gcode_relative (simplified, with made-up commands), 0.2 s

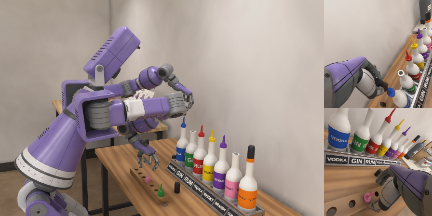R 330 -48 107, 0 0 -100, 71 -70 0, 56, tips 15 11 124, 24 82 126, 6 82 125, -10 40 66. L 579 44 359, 0 0 -100, -88 47 0, 18, tips 15 -28 124, 23 -61 125, 6 -61 125, -10 -43 56. Base. Camera -205 -1298 703, 43 88 -22, 90 -43 2

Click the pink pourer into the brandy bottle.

T1 G91 G1 X0.8 Y1.0 Z-14.2 A0.0 B0.0 C0.0 S46.5
T1 M100 (thumb) 0.0 4.9 0.0
T1 M100 (index) -0.2 -3.5 0.1
T1 M100 (middle) 0.0 -5.1 0.0
T2 G91 G1 X0.9 Y-0.1 Z-10.0 A0.0 B0.0 C0.0 S3.0
